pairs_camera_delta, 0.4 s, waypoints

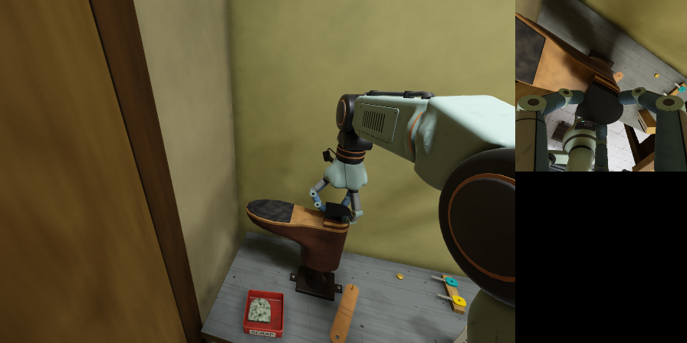R 202 102 586, -1 87 49, 96 14 -23, 53, tips 0 -34 139, 30 17 137, -30 18 137. Base. Head -9 29. Camera 668, 0 -87 -49

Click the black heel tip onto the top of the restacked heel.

position x=+0 y=+8 z=+4 rotation rx=-0.1 ry=+0.0 rz=+0.0 grip=-16 thumb thumb_x=+0 thumb_y=+21 thumb_z=-11 index index_x=-26 index_y=-15 index_z=-14 middle middle_x=+26 middle_y=-14 middle_z=-14
